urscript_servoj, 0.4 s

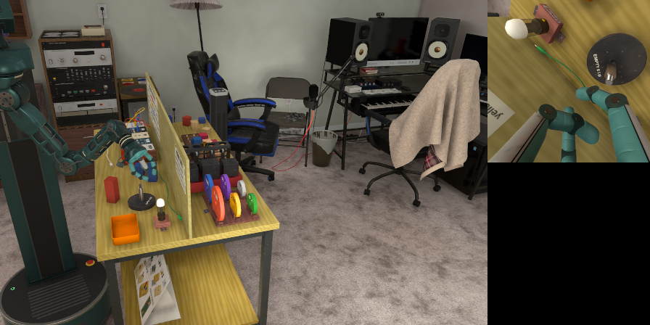R joints -61 24 111 -37 -85 -123, 393 422 969, 27 39 -88, -96 7 -27, 32, tips 0 29 106, 19 11 152, -19 11 152. Torso joints 656. Base. Camera 1860 -68 1792, -75 49 -45, 54 84 3
servoj([-1.0733, 0.4209, 1.9324, -0.6488, -1.4822, -2.1471])
rq_move(199)
set_thumb([0.000, 0.029, 0.106])
set_index([0.019, 0.011, 0.152])
set_middle([-0.019, 0.011, 0.152])
set_torso([0.656])
set_base([0.000, 0.000, 0.0000])

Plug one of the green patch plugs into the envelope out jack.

servoj([-1.0851, 0.4587, 1.6290, -0.7984, -1.1770, -2.1872])
set_thumb([0.000, 0.030, 0.106])
set_base([0.000, 0.000, -0.0004])
